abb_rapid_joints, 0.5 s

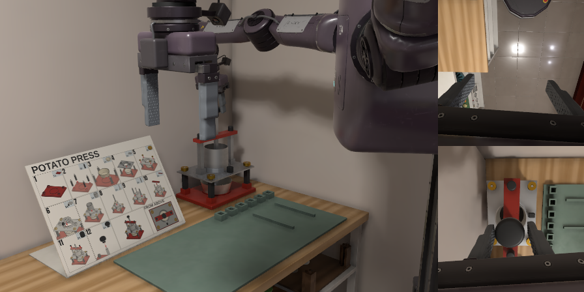R joints 98 45 -142 15 -82 33 1, 473 -692 323, -11 -21 -97, -87 49 0, 49. L joints 167 51 -143 123 -81 41 -165, 377 278 482, 0 0 -100, -78 62 0, 110. Torso joints 929. Base. Camera 232 876 615, 14 -96 -26, -99 -14 -1
T_ROB_R: MoveAbsJ [97.6,44.7,-142.0,15.0,-81.8,32.8,0.8], vmax, fine, tool0;
T_ROB_R: g_MoveTo 49.2;
T_ROB_L: MoveAbsJ [166.8,51.4,-143.5,123.5,-81.4,40.7,-164.6], vmax, fine, tool0;
T_ROB_L: g_MoveTo 110.0;
Set_torso [929.1];
Set_base [0.0,0.0,0.0];

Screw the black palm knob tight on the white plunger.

T_ROB_R: MoveAbsJ [97.4,44.2,-144.2,15.0,-81.1,35.0,1.4], vmax, fine, tool0;
T_ROB_R: g_MoveTo 51.3;
T_ROB_L: MoveAbsJ [166.8,51.4,-143.5,123.4,-81.3,40.7,-164.7], vmax, fine, tool0;
Set_base [0.1,0.1,0.0];
